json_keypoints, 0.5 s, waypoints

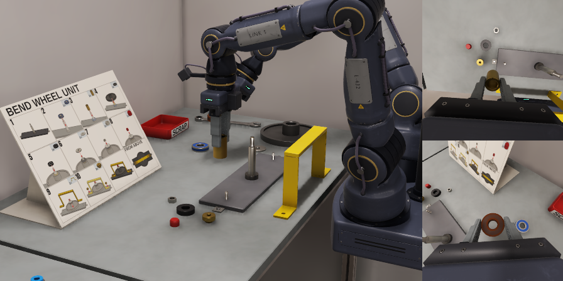R 552 -19 1000, 41 50 -77, 77 -64 -1, 51. L 392 285 1044, 0 1 -100, 0 -100 -1, 31. Base. Camera -227 1544 1527, 43 -84 -33, -89 -45 -1
{"right": {"points": [503.3, -78.4, 1091.5, 525.2, 4.0, 1000.0, 579.4, -41.2, 999.4]}, "left": {"points": [391.4, 283.9, 1163.9, 391.6, 258.9, 1043.8, 391.5, 310.3, 1044.1]}, "base": [0.0, 0.0, 0.000]}

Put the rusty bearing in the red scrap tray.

{"right": {"points": [642.1, -148.5, 1054.6, 706.0, -95.2, 962.8, 724.9, -154.0, 962.6]}, "left": {"points": [391.3, 284.0, 1164.5, 391.6, 263.8, 1044.3, 391.4, 305.6, 1044.6]}, "base": [-0.1, 0.1, 0.000]}
